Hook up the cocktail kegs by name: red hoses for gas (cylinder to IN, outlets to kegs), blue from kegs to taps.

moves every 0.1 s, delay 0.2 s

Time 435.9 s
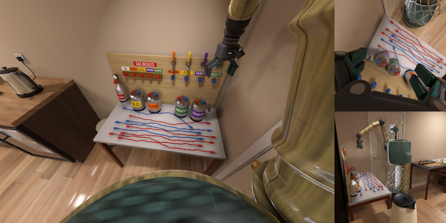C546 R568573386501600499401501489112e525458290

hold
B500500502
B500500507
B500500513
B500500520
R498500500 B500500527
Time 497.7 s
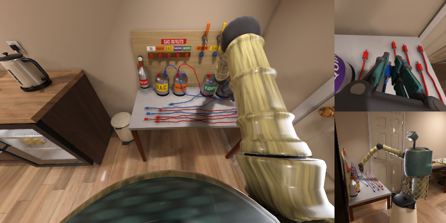C546 R639645429570570485471508405017e561522359

R485466506510507515500
R485466506510507515500
R485467506510507515500
R486467506510507514500
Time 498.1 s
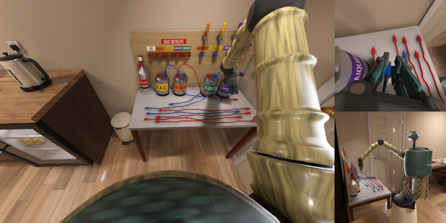C546 R632629432550586491458515411017e576503346

R486468508510507514500
R486469509511506514500
R486473512511506515500
R486476514510507515500
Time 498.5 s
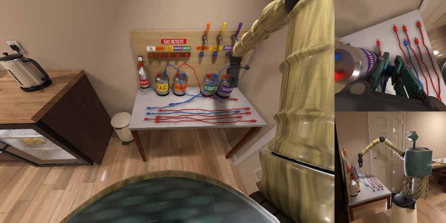C546 R626617434533595500447518417017e585495338

R487480518510507514500
R487483521511507514500
R488488523511507515500
R488491526511507515500
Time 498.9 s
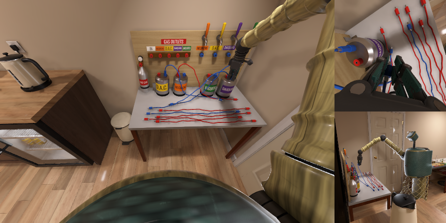C546 R620605442510598514434518427017e599491329

R489496530511506514500
R489499533511506514500
R489502534511507514500
R489503534511507514500
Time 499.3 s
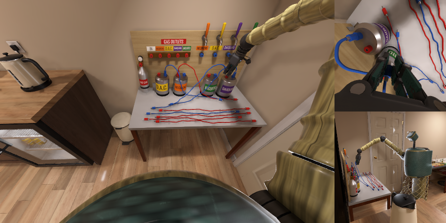C546 R615602452494596527425514436017e607495328

R490505533511506514500
R492509529510506512500
R495515519507505509500
R497518509504503505500
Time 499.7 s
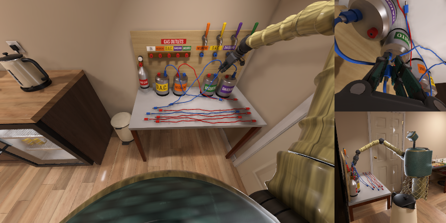C546 R610603467478588543417506445017e615506331

R498513502502501502500
R499505500501500501500
hold
hold
